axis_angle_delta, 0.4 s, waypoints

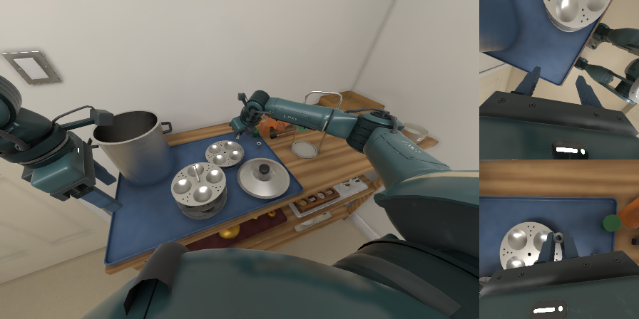R 629 -230 79, 52 13 -85, 26 -96 1, 17. L 380 150 198, 4 -14 -99, -97 -25 0, 70. Base. Camera 105 -30 479, 66 -26 -70, -37 -93 0

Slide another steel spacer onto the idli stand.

right position: -11.0 9.3 7.8; rotation: 0.02 0.03 1.00 9.0; gripper: 0.0
left position: 0.0 0.0 0.0
base: 0.0 0.0 0.0
